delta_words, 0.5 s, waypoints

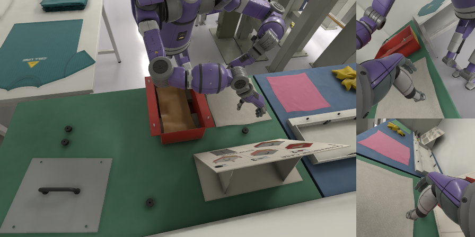R 346 655 471, 2 100 0, 98 -2 -19, 69, tips 15 5 124, 21 89 125, 4 89 125, -13 89 121. L 308 655 694, -2 100 0, 95 2 33, 70, tips 15 -4 124, 21 -89 125, 4 -89 126, -13 -90 122. Base. Camera 731, 2 84 54, 100 -2 0

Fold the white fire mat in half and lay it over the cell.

R left 8 down 59 away 2 cw 1 open 1t500500500i500500500m500500500r500500500 L left 6 down 58 away 1 cw 1 tipleft 1t500499500i500500500m500501500r500501500 B500500500
